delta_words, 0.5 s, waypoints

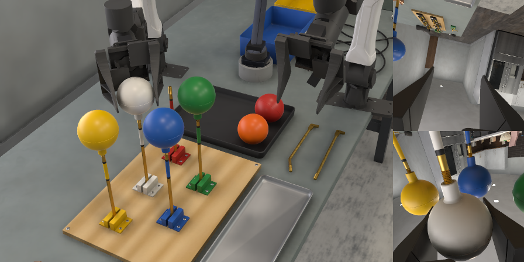R -142 587 872, 23 0 -97, 97 -1 23, 75. L 165 573 837, -46 40 -79, 87 1 -50, 75. Camera 842, -3 60 80, 100 4 0

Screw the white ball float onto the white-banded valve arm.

R left 8 away 39 tipaway 0 L right 0 close 1
